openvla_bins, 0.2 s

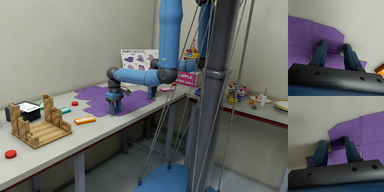R 53 1 1609, -11 96 27, -59 16 -79, 42. L -164 86 1329, -1 92 40, -60 31 -74, 42. Camera 559, 6 -94 -34

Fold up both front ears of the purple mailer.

127 134 130 127 128 129 113 127 134 130 128 128 128 114
